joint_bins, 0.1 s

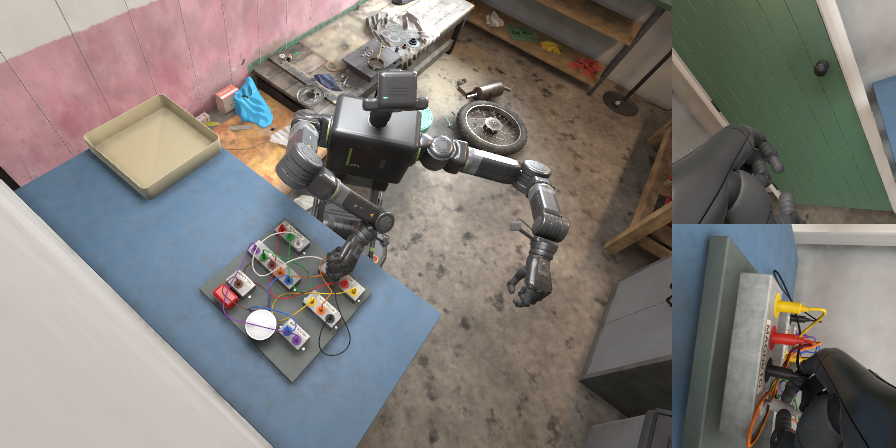R joints 128 -1 -120 108 69 -105 79, 482 -82 72, 13 -79 -59, 99 11 7, 1, tips 16 35 106, 18 57 109, 7 45 63, -10 43 57, -22 41 52. L joints 86 87 -55 102 89 -51 18, 535 441 192, 37 -21 -91, -93 0 -38, 11, tips 17 -29 106, 17 -65 108, 6 -44 74, -10 -40 66, -21 -39 59. Torso joints 183. Base. Camera 968 -122 1103, -53 4 -85, -13 98 13

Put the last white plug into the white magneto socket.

126 127 127 127 127 128 129 0 128 128 128 128 127 127 128 128 128 128 128 127 128 128 128 128 128 128 128 128 128 128 29 128 128 128 128 128 128 128 128 128 128 128 128 128 128 128 128 128 128 128
